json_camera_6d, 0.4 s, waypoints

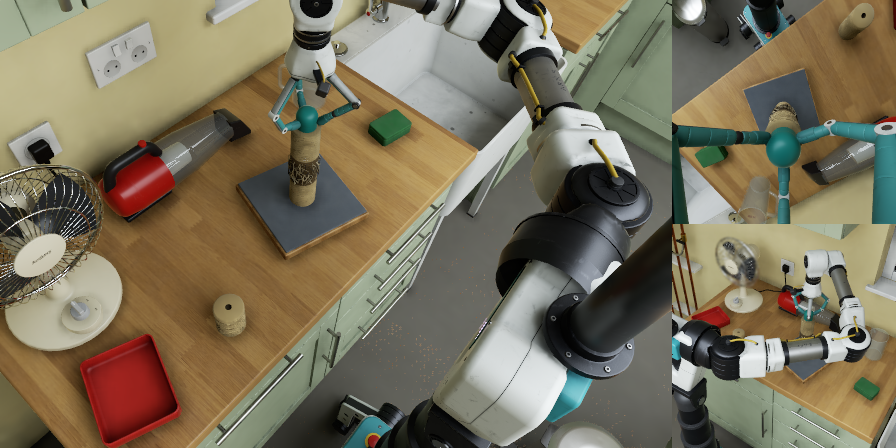R -57 -181 1022, -9 56 83, -96 -26 6, 35, tips 0 -25 166, 21 12 167, -20 12 167. Camera 995, 9 -55 -83
{"arm": {"position": [-0.057, -0.181, 1.022], "rotation": [-0.246, 0.791, -0.560, -0.965, -0.255, 0.064], "gripper": 0.035, "thumb": [0.000, -0.025, 0.166], "index": [0.021, 0.012, 0.167], "middle": [-0.020, 0.012, 0.167]}}

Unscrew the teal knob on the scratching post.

{"arm": {"position": [-0.058, -0.181, 1.021], "rotation": [-0.119, 0.817, -0.564, -0.989, -0.149, -0.007], "gripper": 0.021, "thumb": [0.000, -0.015, 0.162], "index": [0.010, 0.004, 0.161], "middle": [-0.010, 0.005, 0.161]}}
